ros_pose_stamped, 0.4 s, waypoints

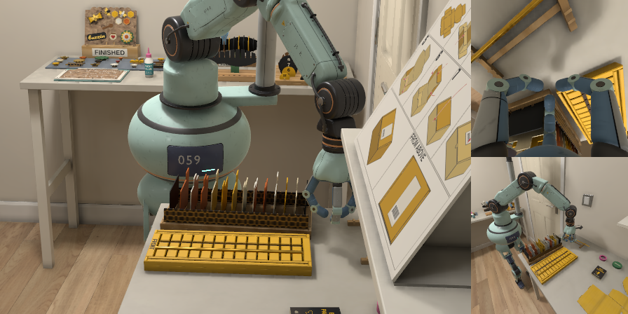R 557 227 60, 0 0 -100, 33 -94 0, 22, tips 0 -19 132, 17 10 132, -16 10 133. Base. Camera 1928 -191 689, -93 15 -33, 15 99 1
pose: {position: {x: 0.5573, y: 0.2269, z: 0.0601}, orientation: {x: 0.986, y: 0.169, z: 0.000, w: 0.002}}
gripper: {position: 0.0222}
thumb: {thumb_x: 0.0000, thumb_y: -0.0191, thumb_z: 0.1324}
index: {index_x: 0.0166, index_y: 0.0097, index_z: 0.1324}
middle: {middle_x: -0.0162, middle_y: 0.0098, middle_z: 0.1326}
base: {forward: 0.0000, left: 0.0000, turn_left: 0.000}

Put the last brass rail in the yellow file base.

pose: {position: {x: 0.5392, y: 0.3255, z: 0.0515}, orientation: {x: 0.998, y: -0.057, z: -0.001, w: 0.000}}
gripper: {position: 0.0229}
index: {index_x: 0.0167, index_y: 0.0098, index_z: 0.1324}
middle: {middle_x: -0.0168, middle_y: 0.0091, middle_z: 0.1326}
